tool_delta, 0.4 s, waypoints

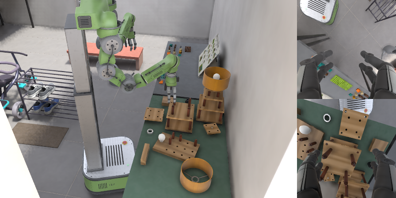R 154 1001 1416, 0 100 -1, -10 1 99, 126, tips 18 -74 147, 18 74 147, -18 74 146, -18 -74 146. L -148 964 2072, 0 100 0, -53 0 85, 69, tips 18 43 147, 18 -43 147, -18 -43 146, -18 43 147. Base. Camera 1228, 1 59 81, 100 -1 0

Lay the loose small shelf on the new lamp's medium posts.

R559535540499500512499i500501499m500500500r500500500 L500500500500500500501i500500499m500500500r500499499 B500500500
